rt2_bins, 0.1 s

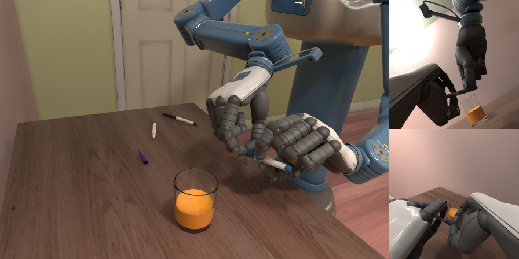R 643 404 99, 15 41 -90, 97 11 21, 0, tips 24 53 155, 26 78 158, 9 64 88, -14 61 79, -31 60 72. L 649 451 110, 93 -14 -34, -34 2 -94, 0, tips 22 -52 153, 26 -78 156, 9 -63 89, -14 -60 80, -31 -59 73. Camera 983 772 394, -46 -77 -44, -87 49 6

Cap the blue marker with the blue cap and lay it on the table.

0 128 128 128 128 128 128 255 127 126 129 127 129 129 128 128 128 128 128 128 128 128 128 128 128 128 128 128 128 255 128 128 128 127 127 128 128 128 128 128 128 128 128 128 128
